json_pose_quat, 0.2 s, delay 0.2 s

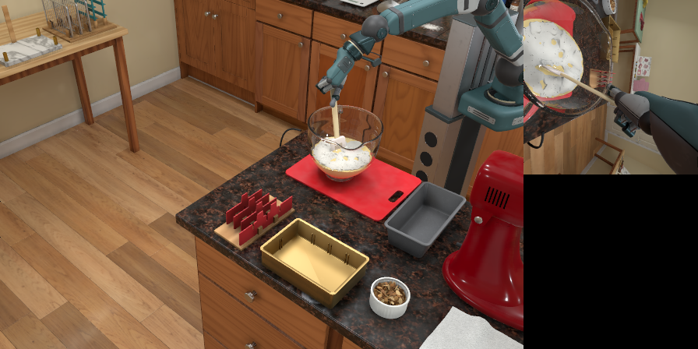R -124 -705 1167, -63 -31 -71, 57 -81 -15, 0, tips 64 96 79, 22 48 62, 5 47 59. Base. Camera 968 -1634 1915, -66 45 -60, 55 83 1
{"arm": {"position": [-0.124, -0.705, 1.167], "rotation": [0.045, 0.872, 0.305, -0.379], "gripper": 0.000, "thumb": [0.064, 0.096, 0.079], "index": [0.022, 0.048, 0.062], "middle": [0.005, 0.047, 0.059]}, "base": [0.000, 0.000, 0.000]}

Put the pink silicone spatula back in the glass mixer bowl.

{"arm": {"position": [-0.085, -0.716, 1.215], "rotation": [0.066, 0.813, 0.378, -0.437], "thumb": [0.065, 0.095, 0.080], "index": [0.023, 0.049, 0.061], "middle": [0.005, 0.049, 0.058]}}
